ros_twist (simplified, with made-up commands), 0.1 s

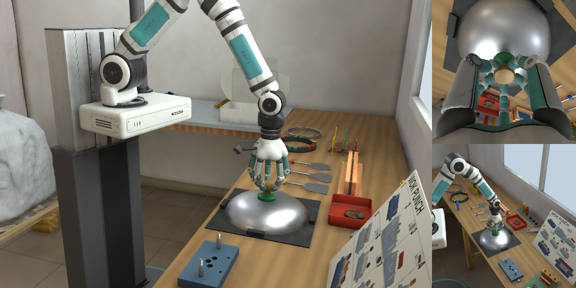R 518 139 97, 0 0 -100, 10 100 0, 34, tips 0 -25 145, 24 -8 145, 15 21 145, -15 20 145, -23 -8 145. Base. Camera 1032 -853 578, -55 77 -31, 81 58 1

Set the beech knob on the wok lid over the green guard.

twist: {linear: {x: 0.000, y: 0.000, z: 0.000}, angular: {x: 0.01, y: 0.00, z: -1.92}}
gripper: {position: 0.020}
thumb: {thumb_x: 0.000, thumb_y: 0.000, thumb_z: 0.000}
index: {index_x: 0.000, index_y: 0.000, index_z: 0.000}
middle: {middle_x: 0.000, middle_y: 0.000, middle_z: 0.000}
ring: {ring_x: 0.000, ring_y: 0.000, ring_z: 0.000}
little: {little_x: 0.000, little_y: 0.000, little_z: 0.000}
cmd_vel: {linear: {x: 0.000, y: 0.000}, angular: {z: 0.00}}
